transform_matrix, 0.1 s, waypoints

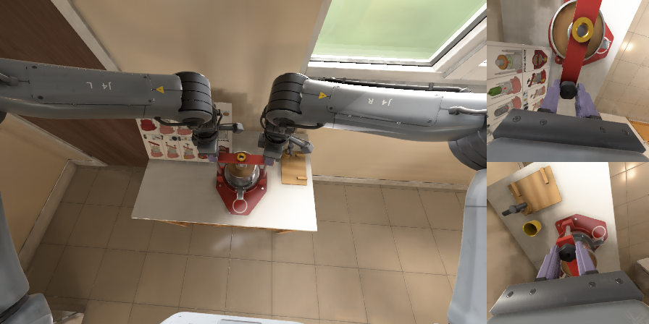R 482 -67 266, 0 0 -100, -99 16 0, 32. L 482 124 265, 0 0 -100, -100 -4 0, 32. Base. Head 4 66. Camera 219 4 801, 41 3 -91, 7 -100 0
right matrix: -0.165 -0.986 0.001 0.482 -0.986 0.165 0.000 -0.067 0.000 -0.001 -1.000 0.266; gripper: 0.032
left matrix: 0.042 -0.999 0.001 0.482 -0.999 -0.042 0.000 0.124 0.000 -0.001 -1.000 0.265; gripper: 0.032
base: 0.000 0.000 0.000
head: 0.070 1.151

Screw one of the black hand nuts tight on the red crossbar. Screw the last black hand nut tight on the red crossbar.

right matrix: -0.406 -0.914 0.000 0.483 -0.914 0.406 0.000 -0.067 0.000 0.000 -1.000 0.265; gripper: 0.000
left matrix: -0.179 -0.984 0.002 0.482 -0.984 0.179 0.000 0.124 0.000 -0.002 -1.000 0.264; gripper: 0.001
